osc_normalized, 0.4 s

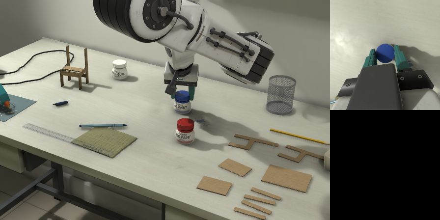R 591 581 58, 20 43 -88, 91 -41 0, 45. Camera 152 -842 783, 23 85 -47, 97 -25 2

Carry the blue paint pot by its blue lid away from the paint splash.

[-0.091, -0.065, 0.234, 0.000, 0.000, 0.000, 0.25]
